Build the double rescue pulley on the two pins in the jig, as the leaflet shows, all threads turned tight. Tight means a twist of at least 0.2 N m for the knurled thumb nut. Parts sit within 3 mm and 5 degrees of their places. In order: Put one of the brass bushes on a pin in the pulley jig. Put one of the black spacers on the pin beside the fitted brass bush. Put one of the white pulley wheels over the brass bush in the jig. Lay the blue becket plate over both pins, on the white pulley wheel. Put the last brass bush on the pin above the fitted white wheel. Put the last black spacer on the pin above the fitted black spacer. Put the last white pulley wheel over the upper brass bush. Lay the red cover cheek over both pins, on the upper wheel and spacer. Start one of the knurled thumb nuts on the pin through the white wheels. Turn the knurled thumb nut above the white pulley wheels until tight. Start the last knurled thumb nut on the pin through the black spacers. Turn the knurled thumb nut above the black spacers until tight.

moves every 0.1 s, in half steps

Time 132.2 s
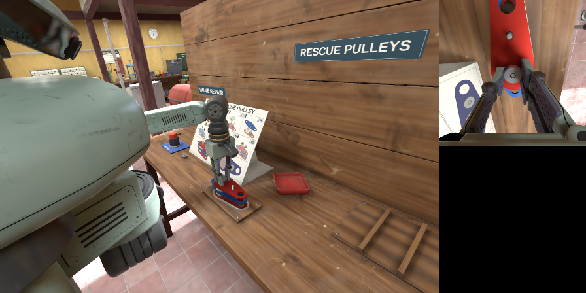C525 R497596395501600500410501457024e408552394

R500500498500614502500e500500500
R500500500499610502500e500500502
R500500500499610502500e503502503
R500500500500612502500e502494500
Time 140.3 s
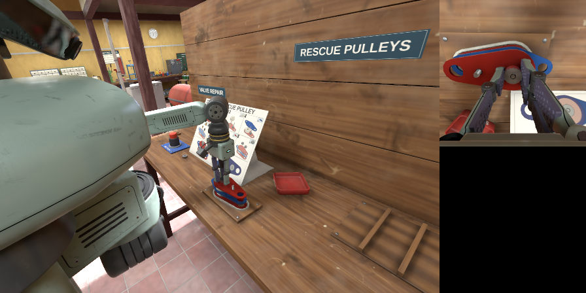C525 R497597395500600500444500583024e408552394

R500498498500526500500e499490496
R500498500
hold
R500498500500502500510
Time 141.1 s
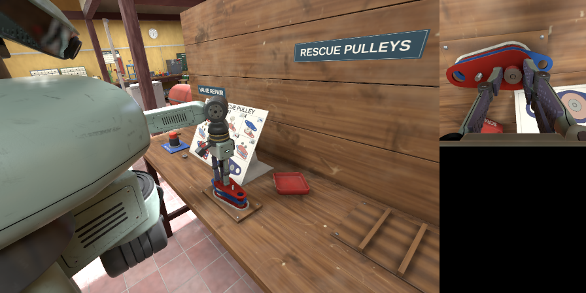C525 R497597395500600500448500586032e408551394

R500500500500454500500
R500500500500412500500
R500500500500390500500
R500496500500392500514e497472486
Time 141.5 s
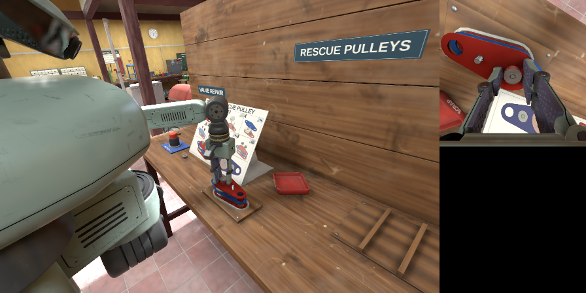C525 R497597395500600500408500539032e407544391

R497474503500422500500e498484492
R491452513500450500500
R473454542500464500500
R454470571500462500500
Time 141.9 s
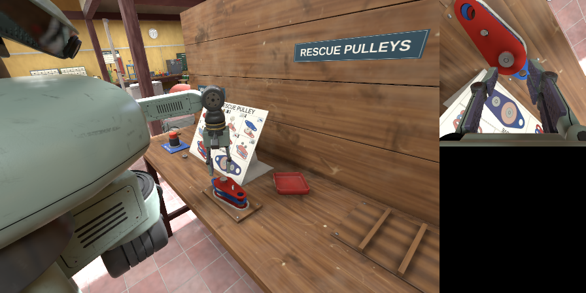C525 R493588401500600500400500500046e406540388

R441488591500460500500
R439496594500462500500
R439500594502462500500
R441502591502462501500
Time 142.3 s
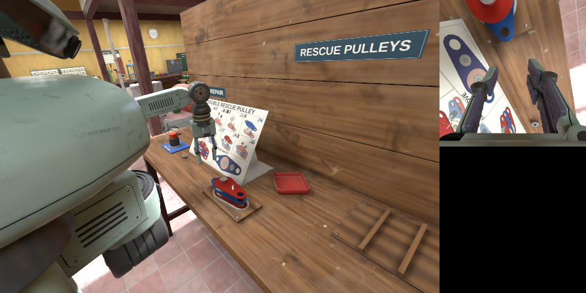C525 R480587421501600500404500471046e400542384

R439500594502460501500e491496490
R441500593502460500500e499496496
R439500594502460500500
R439500594500462502500
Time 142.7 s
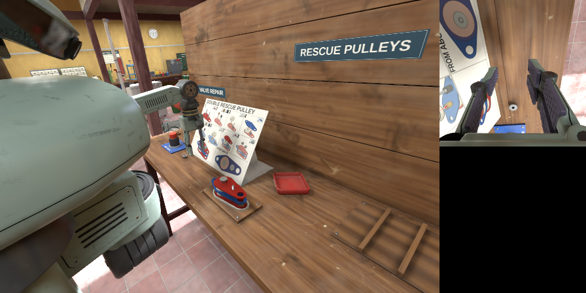C525 R467587441501600499417500444046e399542383

R441500593500462502500
R443502593502462501500
R440506596502460501500
R443512591502462501500
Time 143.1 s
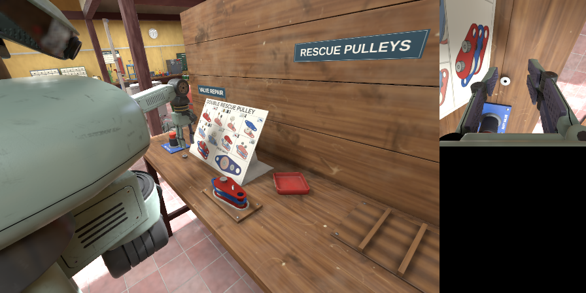C525 R455588461500600499437499423046e403543388

R448532581502462501500
R459552566502462501500
R476558543502468501500
R492550518502476500500
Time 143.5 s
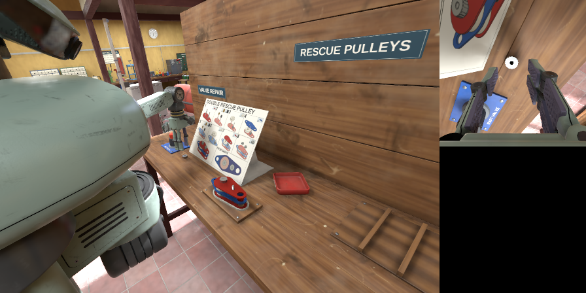C525 R447598473500600499458499409046e408549393

R499530504502486500500
hold
hold
hold
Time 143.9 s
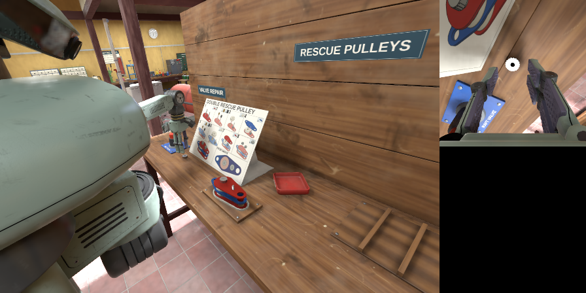C525 R447600473500600500462500408046e407550393

R502514500
R500530500
R500540500
R500540500500500500488
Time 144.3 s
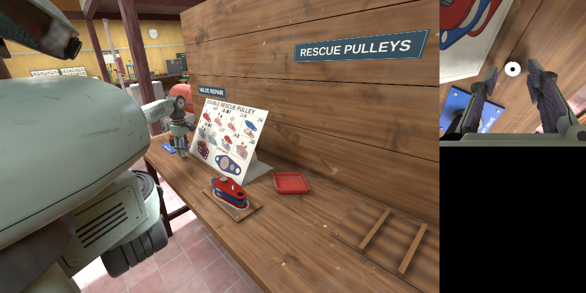C525 R447607473500600500462500408046e406553393

R500532500
R500524500
hold
hold
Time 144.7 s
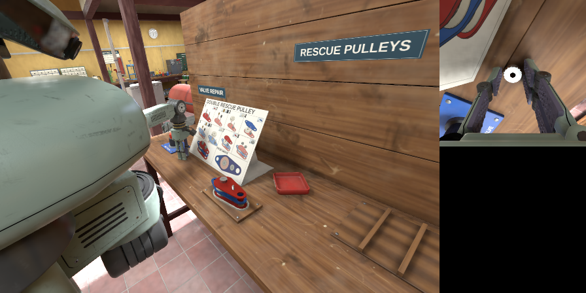C525 R447611473500600500462500408034e405555393

R500500500500500500482
hold
hold
hold
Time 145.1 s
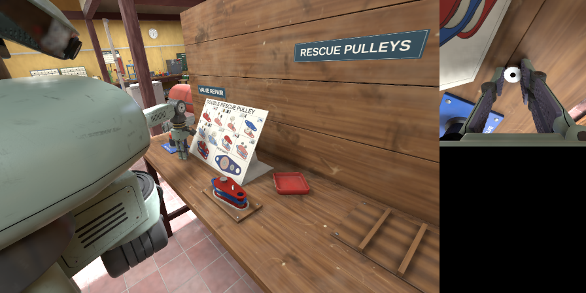C525 R447611473500600500462500408024e405555393

hold
hold
hold
hold
R500474500500488500500
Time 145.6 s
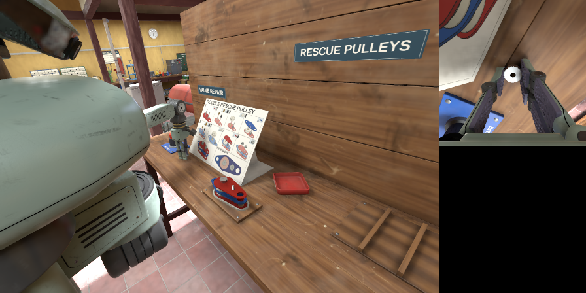C525 R447611473500600500462500408024e405555393

R502444500502474500500
R504416493502466501500
R510408483500462502500
R527420460498460500500
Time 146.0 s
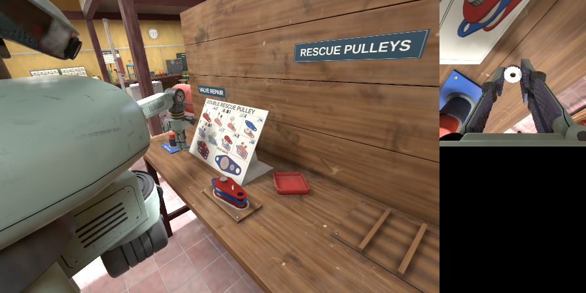C525 R448595471500600501484501401024e407547391

R544444437500462500500
R554470418500460500500
R556490412498460499500
R558502411498460499500e476494479
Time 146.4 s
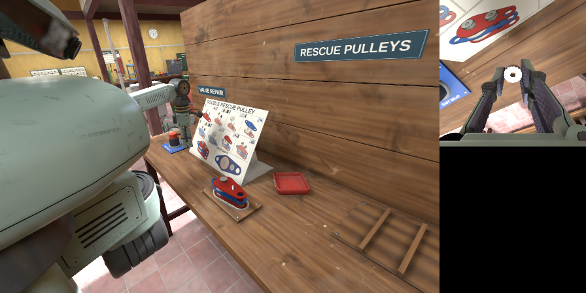C525 R459588455499600501514501401024e403539385

R558502413500462498500e480502485
R560502411500462498500e483510492
R559500409498460499500e490502492
R560502411498460499500e496504499
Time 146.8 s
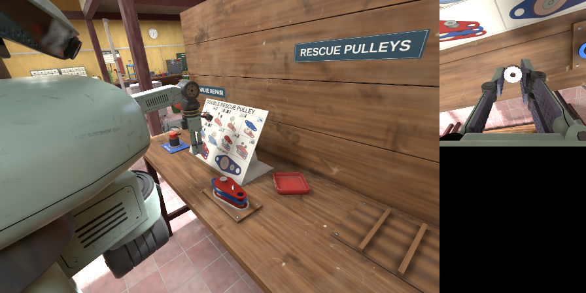C525 R471588436500600501541501409024e399539382

R560502411498460499500e501506504
R561502408498460499500e508500506
R559500409500460500500e514504513
R560500411500462500500e518496514
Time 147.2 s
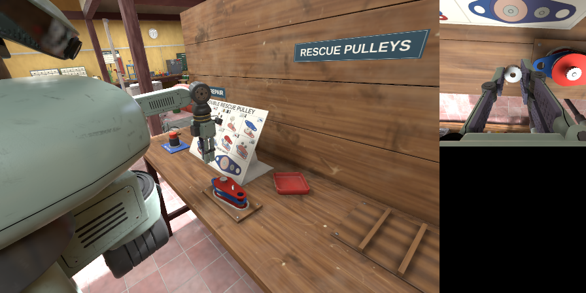C525 R484588417499600501566501425024e401539384

R560502413498462499500e525496518
R562500410498460499500e531502525
R558500413500460498500e537512532
R557504415500462498500e542502528
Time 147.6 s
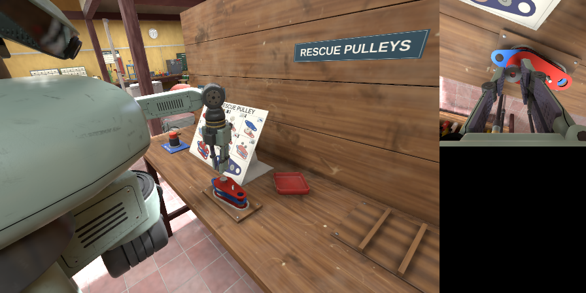C525 R496588398499600501585501447024e407539388

R554508418498462499500e549504531
R540512438498466500500e541502525
R528516462500474500500e526498514
R512512483500486498500
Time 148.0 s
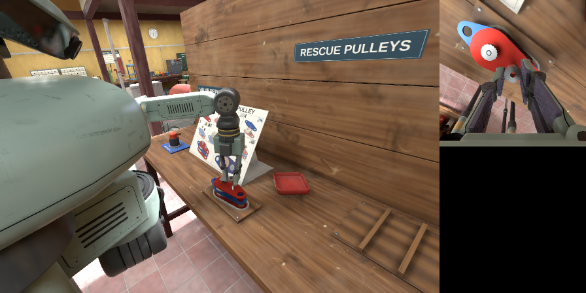C525 R505590385499600500595501469024e416538393

hold
hold
hold
R500504502
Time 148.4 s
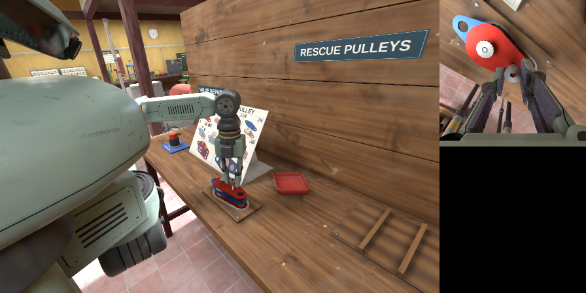C525 R505591384500600500596500471024e416539393

R500508502
R500516500
R500520500
R500516500
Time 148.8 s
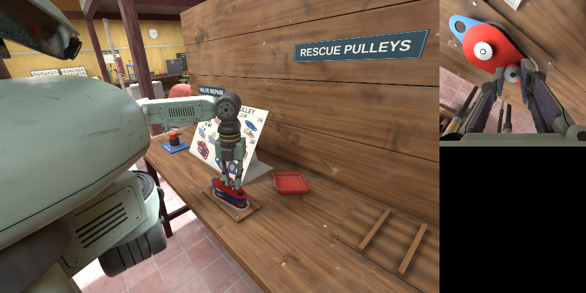C525 R505594384500600500596500471024e416540393

R500510500
R500506500
hold
hold
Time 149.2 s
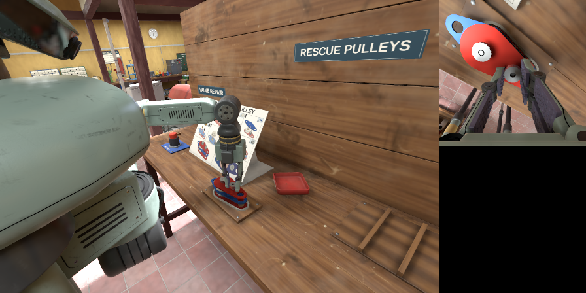C525 R505595384500600500596500471024e416540394

R500502500500544502490
R500502500500588502500
R500502500500606500500
R500502500500610500500
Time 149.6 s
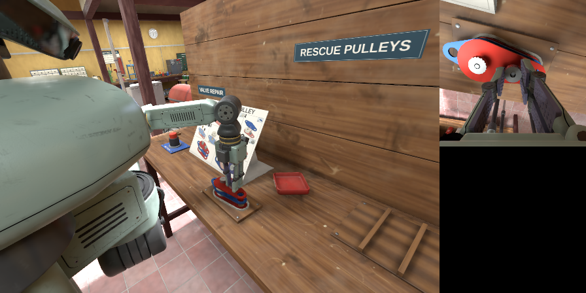C525 R505595384500600500569500428024e417547397

R500502500500610502500e508530515
R500502500500610502500e505510505
R500502500500608502500e502498500
R500502500500610502500e500492498
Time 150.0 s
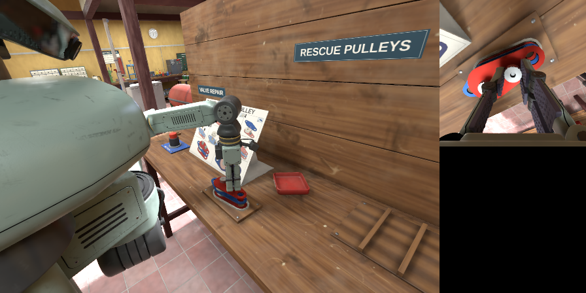C525 R505595384500600500496500400024e418551399

R500502500500610502500e500498500
R500502500500610502500e500494498
R500502500500610502500e503506503
R500502500500610502500e500502502
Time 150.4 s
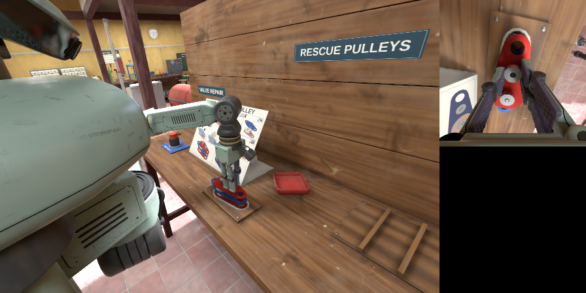C525 R505595384500600500425501433024e418551399

R500502500500610502500e500504502
R500502500500610500500e500498498
R500502500499610502500e500492498
R500500500500610502500e502500501
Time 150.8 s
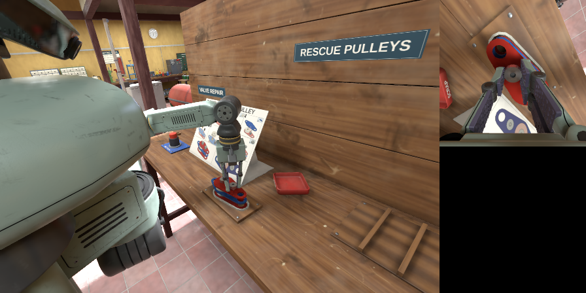C525 R505595384501600500400501508024e418551399

R500500500500610502500e500498500
R500500500500610502500e503506503
R500500500500610502500e498498500
R500500500500610502500e503510505
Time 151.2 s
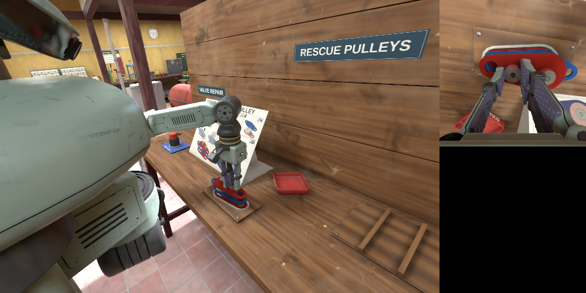C525 R505595384501600500438501578024e418552399

R500500500500606502500
R500500500500602502510
R500500500500564500508
R500500500500524500500
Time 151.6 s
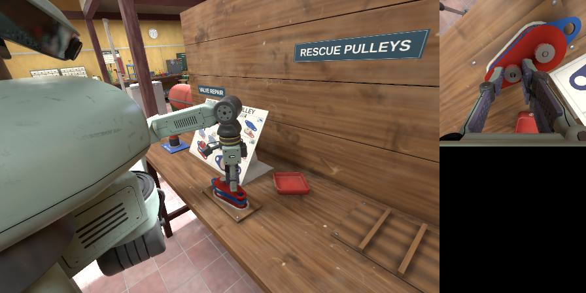C525 R505595384500600500499500600032e420559402

hold
hold
hold
R500500500500454500500e489472490
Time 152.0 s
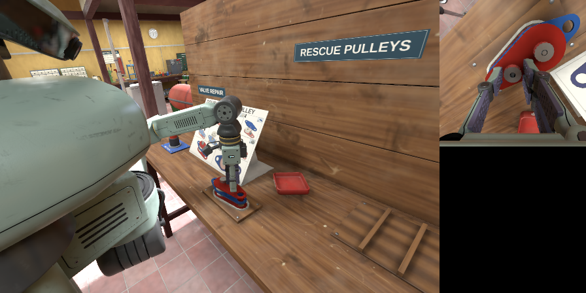C525 R505595384500600500497500600032e420559402

R500500500500408500500
R500500500500390500500
R500500500500390500500e483444475
R500500500500388500500
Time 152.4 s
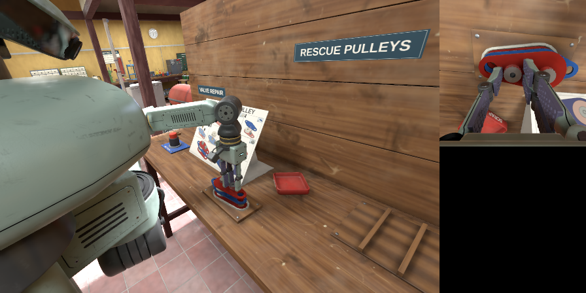C525 R505595384500600500426500568032e417548398

R500500500500388498500
R500500500501388498500e493476487
R500500500500390500500e498500500
R500500500500388500500e498496499
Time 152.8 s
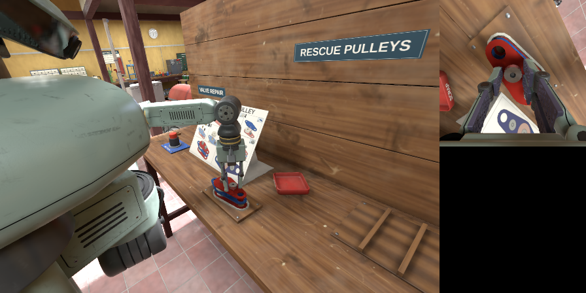C525 R505595384500600500400500491032e416542395

R500500500500388500500e500500500
R500500500502390500500e501510506
R500500500500388500500e500504502
R500500500500390498500e500502500
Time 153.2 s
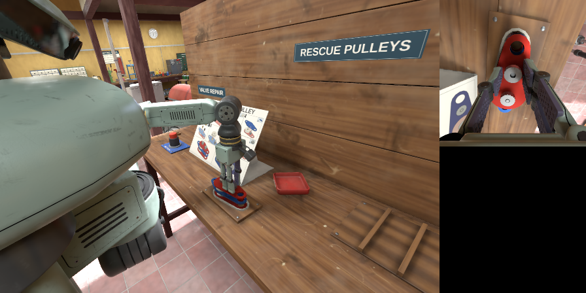C525 R505595384500600500439500421032e416542395

R500500500500388500500e498496499
R500500500500386500500e498496499
R500500500500390500500e500500500
R500500500502388500500e500496498
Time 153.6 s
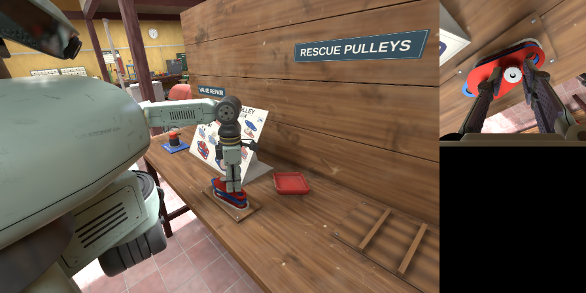C525 R505595384500600500517500401032e416542395

R500500500502390500500e500500500
R500500500500390500500e501508504
R500500500500388500500e498500500
R500500500500388500500e500502502
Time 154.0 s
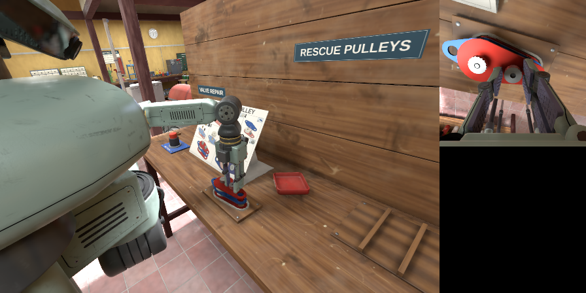C525 R505595384499600500584500445032e416542395

R500500500500390500500e498498499
R500500500502388500500e500498498
R500500500502388500500e500500500
R500500500500388498500e500502500
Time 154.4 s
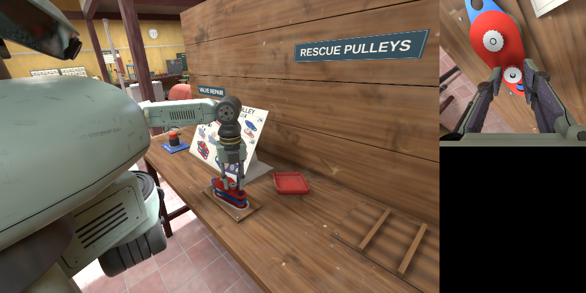C525 R505595384500600500597500525032e416542395

R500500500500388498500e496504501
R500500500500388500500e498482490
R500500500500396500500
R500500500500436500500
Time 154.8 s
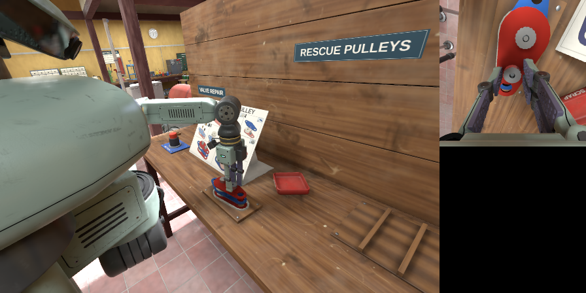C525 R505595384500600500552500585032e415538392

R500500500500478500500
R500500500
R500500500500500500481
hold
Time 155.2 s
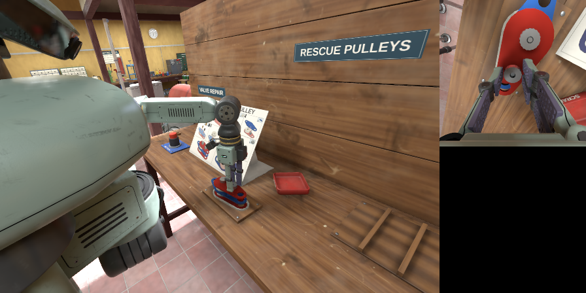C525 R505595384500600500549500587027e415536391

hold
hold
hold
hold
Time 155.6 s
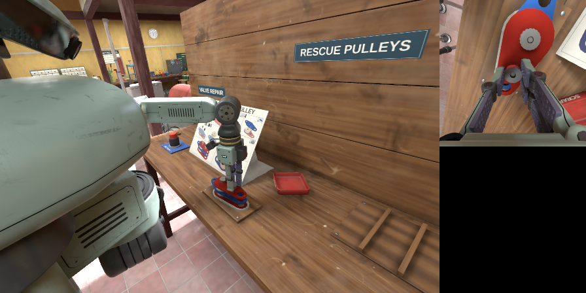C525 R505595384500600500549500587024e415536391

hold
hold
R500500500500546500500
R500500500500592500500e505554530
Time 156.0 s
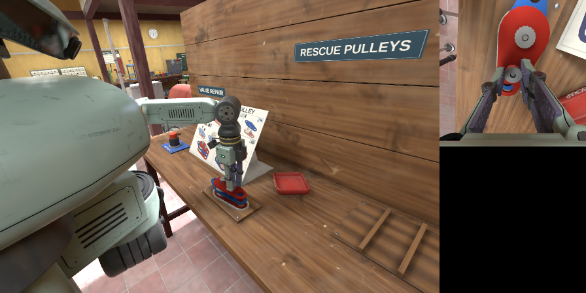C525 R505595384500600500567500574024e415538392

R500500500500608500500
R500500500500612500500
R500500500500612500500
R500500500500612500500e512530514
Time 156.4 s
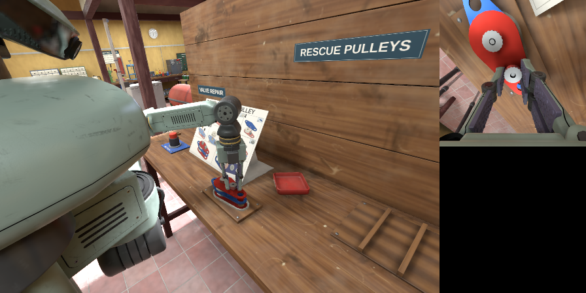C525 R505596384500600500600500502024e417550398

R500500500500610502500e506512507
R500500500500612502500e502500501
R500500500500610502500e500492498
R500500500500610502500e502500501
